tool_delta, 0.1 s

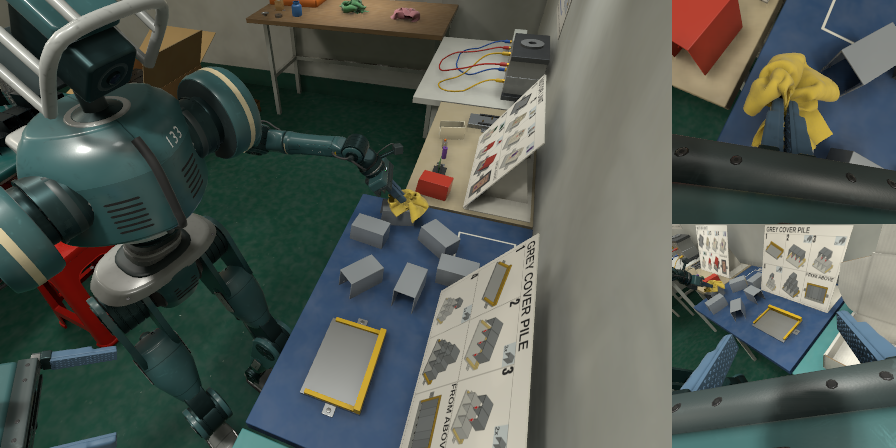R -311 491 207, 87 35 35, 38 -1 -93, 110. L 160 751 874, 63 77 -9, -15 1 -99, 4. Base. Camera 826, -3 70 72, 100 4 0

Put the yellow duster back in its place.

R500500501 L513499515500499500496 B500500500
